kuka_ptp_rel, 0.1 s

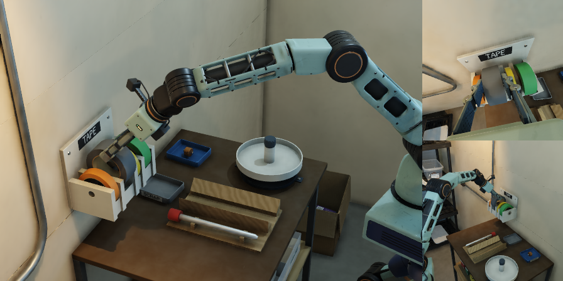R joints -48 38 1 64 -33 44 49, 615 497 289, 66 18 -73, 27 -96 0, 47. Torso joints 303. Base. Camera -394 1351 1176, 53 -64 -56, -77 -63 -1

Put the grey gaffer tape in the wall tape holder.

PTP_REL {A1 0.01, A2 0.54, A3 -0.22, A4 0.24, A5 -0.18, A6 -0.78, A7 0.37}
GRIP(37.6)
